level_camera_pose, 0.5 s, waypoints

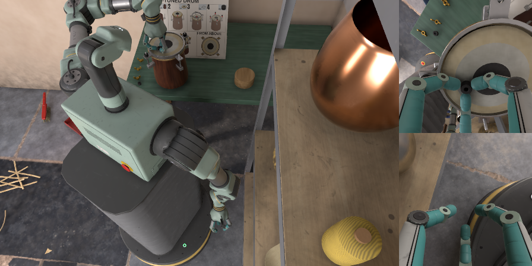R 40 1506 351, 1 91 -42, -94 15 30, 36, tips 0 -26 146, 22 13 147, -22 13 147. L -220 854 988, -1 100 0, 39 1 92, 20, tips 0 19 132, 15 -9 133, -16 -9 133. Base. Camera 1839, -4 85 53, 100 4 0
R510877338501591458406515530036t500500500i500500500m500500500 L445713497499600500539501592020t500500500i500500500m500500500 B500500500

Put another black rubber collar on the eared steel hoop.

Rt500500501i501500500 L445713497499600500539500592000t500495498i493505496m508505496
